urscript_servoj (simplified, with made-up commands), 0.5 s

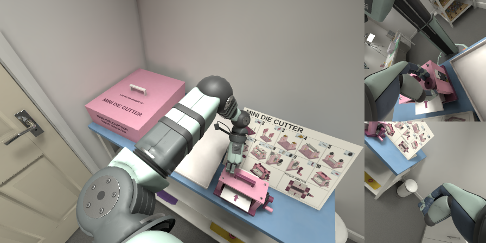R joints 148 23 -52 120 -48 -7 -61, 393 -412 243, -1 0 -100, 94 35 -1, 0, tips 18 37 68, 15 38 104, 5 37 62, -9 34 56. L joints 107 14 -8 70 -46 -62 -117, 468 244 123, 2 0 -100, 72 69 1, 35, tips 13 -16 104, 20 -63 106, 5 -63 105, -8 -34 55. Torso joints 838. Base. Head 54 46. Camera 103 64 753, 40 57 -72, 81 -58 0
right: servoj([2.5807, 0.4019, -0.9090, 2.0879, -0.8390, -0.1196, -1.0604])
right: rq_move(255)
right: set_thumb([0.018, 0.037, 0.068])
right: set_index([0.015, 0.038, 0.104])
right: set_middle([0.005, 0.037, 0.062])
right: set_ring([-0.009, 0.034, 0.056])
left: servoj([1.8671, 0.2517, -0.1378, 1.2206, -0.8001, -1.0833, -2.0420])
left: rq_move(144)
left: set_thumb([0.013, -0.016, 0.104])
left: set_index([0.020, -0.063, 0.106])
left: set_middle([0.005, -0.063, 0.105])
left: set_ring([-0.008, -0.034, 0.055])
set_torso([0.838])
set_base([0.000, 0.000, 0.0000])
set_head([0.9479, 0.7991])

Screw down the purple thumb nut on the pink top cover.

right: servoj([2.5768, 0.4033, -0.9054, 2.0853, -0.8376, -0.1173, -1.0592])
right: set_thumb([0.019, 0.037, 0.067])
right: set_index([0.014, 0.039, 0.104])
left: servoj([2.0710, 0.4902, -0.0893, 1.6929, -0.5375, -0.3981, -1.6023])
left: rq_move(145)
left: set_thumb([0.013, -0.015, 0.104])
left: set_ring([-0.008, -0.034, 0.056])
set_torso([0.839])
set_head([0.9466, 0.7993])
